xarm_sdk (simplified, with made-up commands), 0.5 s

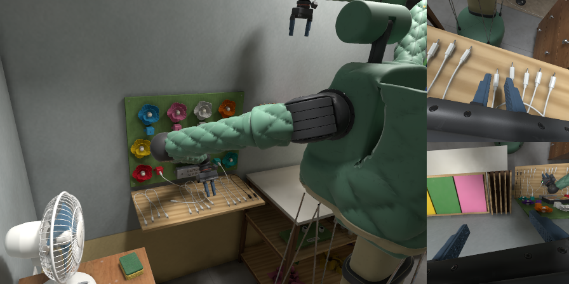R 660 -338 883, 0 0 -100, 0 100 0, 110. L 668 152 56, -59 6 -81, 10 100 0, 25. Base. Camera -402 910 906, 76 -53 -38, -56 -83 5
right.set_servo_cartesian([659.7, -338.0, 883.2, 179.9, -0.1, 180.0])
right.set_gripper_position(850)
left.set_servo_cartesian([668.2, 152.4, 55.7, 179.9, -36.2, 174.6])
left.set_gripper_position(197)
base.move(0.0, 0.0, 0.0)

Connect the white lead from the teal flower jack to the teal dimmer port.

right.set_servo_cartesian([659.4, -338.7, 883.0, 179.9, -0.1, 180.0])
left.set_servo_cartesian([668.3, 153.3, 47.3, 180.0, -37.7, 178.2])
